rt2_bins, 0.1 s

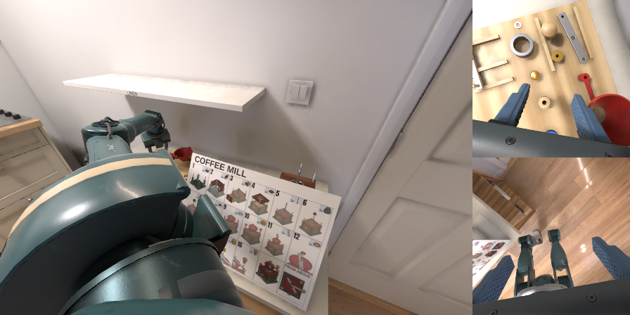R 392 -144 417, 0 0 -100, 0 -100 0, 110. L 146 880 109, -2 39 -92, 100 4 -1, 59. Base. Head 57 34. Camera 78 73 558, 45 69 -56, 84 -54 0

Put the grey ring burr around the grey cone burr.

0 128 128 128 128 128 128 0 128 128 128 128 128 128 118 121 139 129 128 128
